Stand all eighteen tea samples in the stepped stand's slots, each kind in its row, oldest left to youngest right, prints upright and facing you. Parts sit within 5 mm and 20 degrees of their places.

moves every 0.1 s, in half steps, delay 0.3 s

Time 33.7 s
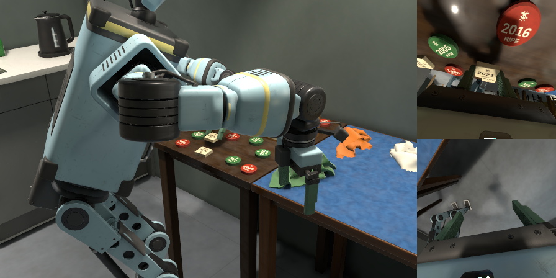C525 R543624438501600500527500404110e476557402 L499662604467588465573500432047e457607673

L583478516540498455500
L579482516540498455500
L579484516539500454500
L579484516540500455500
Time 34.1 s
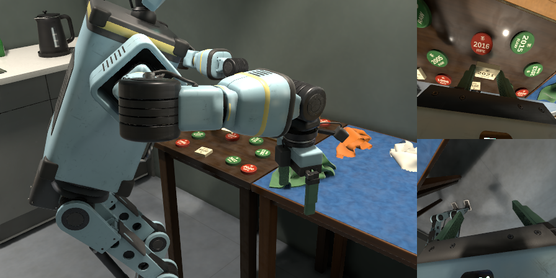C525 R543624438501600500527500404110e476557402 L516654606493599487574496432047e466602671

L579484516540498455500e542488473
L585486517540498455500
L589488517539500456500
L583498516530500465500
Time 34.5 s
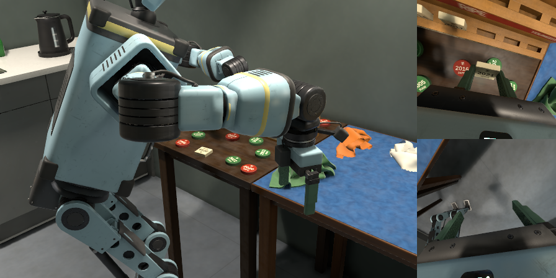C525 R543624438501600500527500404110e476557402 L533651610526595516572491431047e474600666

L570510517522500474500
L549520514514500484500
L527524509507500493500
L510520505
